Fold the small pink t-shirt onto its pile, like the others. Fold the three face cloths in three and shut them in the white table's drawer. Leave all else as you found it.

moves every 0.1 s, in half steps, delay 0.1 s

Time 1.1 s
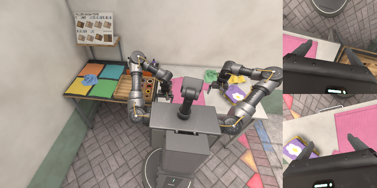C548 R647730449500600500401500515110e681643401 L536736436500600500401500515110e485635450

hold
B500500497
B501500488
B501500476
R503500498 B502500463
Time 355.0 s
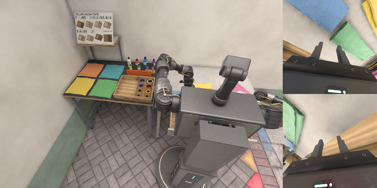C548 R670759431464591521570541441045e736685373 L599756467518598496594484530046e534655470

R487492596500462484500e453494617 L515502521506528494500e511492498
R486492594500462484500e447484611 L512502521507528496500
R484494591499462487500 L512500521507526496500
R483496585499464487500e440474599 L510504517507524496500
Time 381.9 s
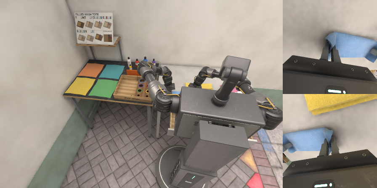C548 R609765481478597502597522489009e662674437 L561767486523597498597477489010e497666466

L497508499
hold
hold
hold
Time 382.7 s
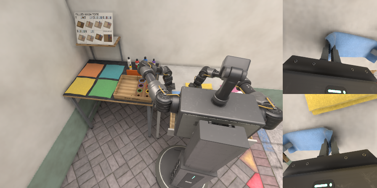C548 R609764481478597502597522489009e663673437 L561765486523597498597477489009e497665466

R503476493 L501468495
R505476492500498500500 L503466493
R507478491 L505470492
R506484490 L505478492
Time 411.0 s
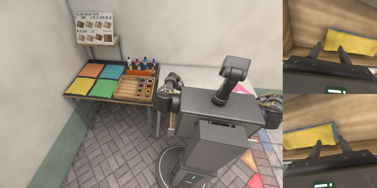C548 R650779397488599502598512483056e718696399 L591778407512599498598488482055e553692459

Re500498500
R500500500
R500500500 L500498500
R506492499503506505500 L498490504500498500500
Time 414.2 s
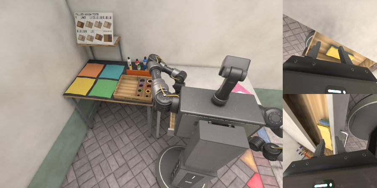C548 R655769368472574562491562422031e721691291 L570746444514599502598486515058e509654469

R464520475501508502500 L472490540500490500500
R453524477501506497500 L476492533500492500500
R446528479500506496500 L480492526500494500500
R440532482499506494500 L487494517500496500500
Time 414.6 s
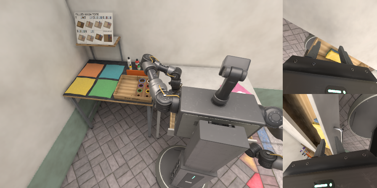C548 R647773363475573564486563423031e707698280 L565744451515599503597485521058e501653467

R438534486499506494497 L493496511
R442530488500504493500
R450524490499504494500
R463518492
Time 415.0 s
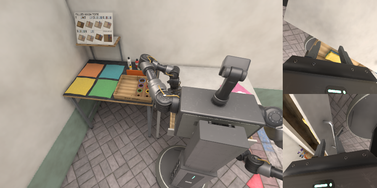C548 R635780360481574564487563424028e687706272 L563743453515599503596485522058e499652467

R476512495499502498500
R489506497
L500500500
hold
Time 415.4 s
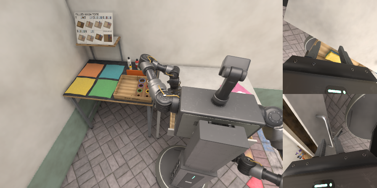C548 R630782359483575564486563423028e682708271 L563743453514599503596485522058e499652467

hold
R499504503
R498510508
R497516514
R495520519
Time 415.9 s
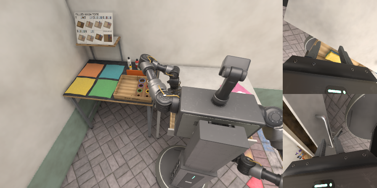C548 R630783360483575564486563423028e681710272 L563743453514599503596485522058e499652467

R493522520
R493522520
R494524522
R494524522
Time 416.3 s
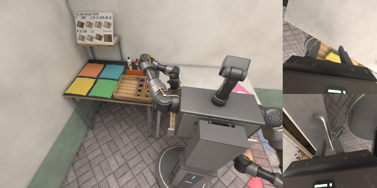C548 R629788364483575564486563423028e679715275 L563743453514599503596485522058e499652467

R497522518
R497516514
R498510508
hold
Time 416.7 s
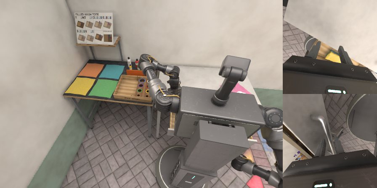C548 R628792368483575564486563423028e678719278 L563743453514599503596485522058e499652467

hold
hold
R500500500500500500472
hold
hold
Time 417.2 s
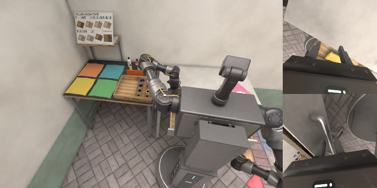C548 R628792368483575564486563423015e678719278 L563743453514599503596485522058e499652467

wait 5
R500500500
R500500504
R502500511 L500500500
R503500517 Le503492501
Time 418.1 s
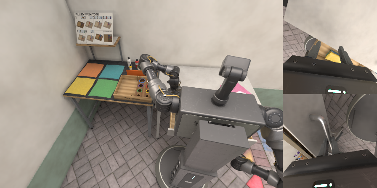C548 R628792368483575564486563423012e678719278 L563743453514599503596485522058e499652467

R505500525
R505500527
R506500529502500499500 L500502500500498500500
R504500530
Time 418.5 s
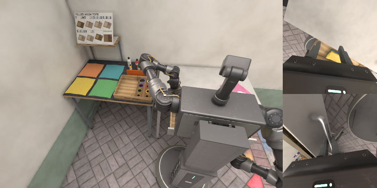C548 R629792372483575564486562423012e678721280 L563743453514599503596485522058e500651467

R506500534
R506500538
R507500543
R508500544
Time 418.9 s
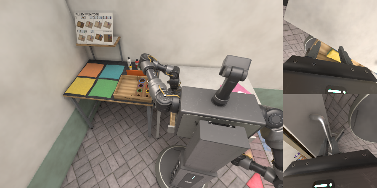C548 R630792377483575564486562423012e679724284 L563743453514599504596485523058e500651467

R507500547
R508500549
R509500550
R509500550
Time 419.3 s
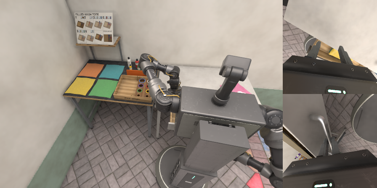C548 R631792385483575564486562423012e680728290 L563743453514599503596485523058e500651467

R508500553
R508500553
R510500555e510528543
R510500555e512528544
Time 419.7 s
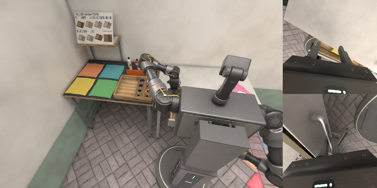C548 R633792394483575564486562423012e681733297 L563743453514599503596485523058e500651467

R508500553e510524543
R507500551
R509500550
R508500549
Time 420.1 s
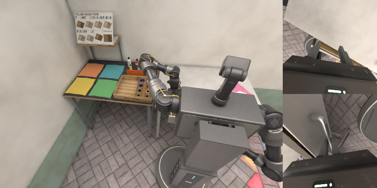C548 R635792404483575564486562423012e684737305 L563743453514599503596485523058e500651467

R508500549
R507500547
R507500543
R506500541
